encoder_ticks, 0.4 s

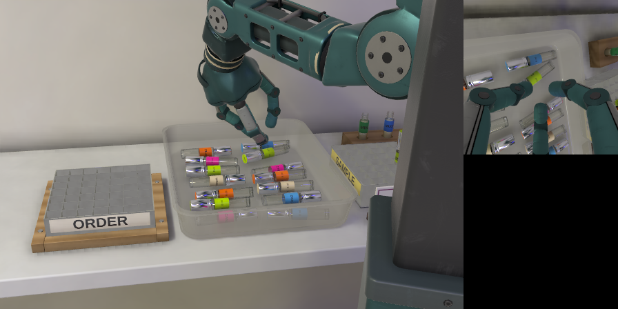R joints -57 12 86 -14 -66 153, 389 292 67, 38 -36 -85, -29 -92 26, 24, tips 0 -20 152, 18 10 152, -18 10 152. Torso joints 812. Base. Camera -459 135 427, 88 21 -43, 24 -97 1
1399,2185,3028,1883,1296,3794,24,0,-20,152,18,10,152,-18,10,152,812,0,0,2048

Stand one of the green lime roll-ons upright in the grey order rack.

1385,2183,2972,1876,1359,3765,25,0,-20,153,17,10,153,-18,10,152,812,0,0,2048
